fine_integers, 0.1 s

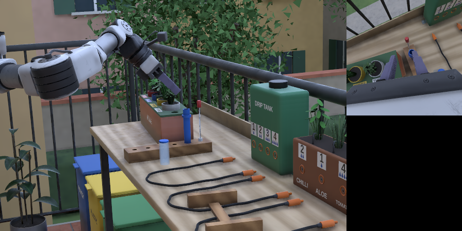R 759 -39 189, 67 -7 -74, -12 -99 -1, 38. Base. Camera 341 -1628 467, 24 95 -21, 96 -26 -5
75941,-3918,18935,28918,-1885,11248,3801,0,0,0

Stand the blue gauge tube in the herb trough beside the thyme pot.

76060,-5899,17256,28773,-2473,11059,3801,0,-3,-1
